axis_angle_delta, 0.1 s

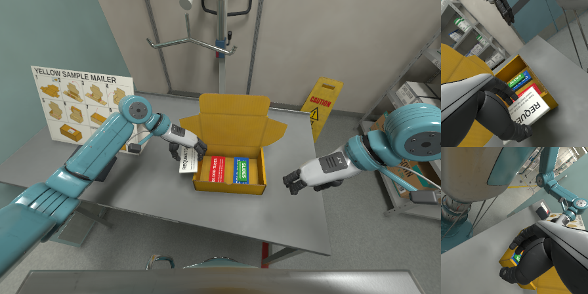R 294 -210 1058, 11 -10 -99, -1 99 -10, 39, tips 15 20 124, 21 74 126, 4 74 125. L 441 102 978, 0 -1 -100, -5 100 -1, 55, tips 16 -11 124, 21 -80 125, 4 -81 125. Base. Head 0 52. Camera 114 -2 1452, 61 0 -79, 0 -100 0

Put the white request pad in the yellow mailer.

right position: 0.0 0.2 0.1; rotation: -0.93 0.36 0.05 0.2; gripper: 3.9; thumb: 0.0 0.0 0.0; index: 0.0 0.0 0.0; middle: 0.0 0.0 0.0
left position: 0.0 0.2 0.0; rotation: -0.93 -0.33 0.18 0.2; gripper: 3.9; thumb: 0.0 -0.6 0.0; index: 0.0 0.4 0.0; middle: 0.0 0.3 -0.1
base: -2.4 -2.1 -3.7
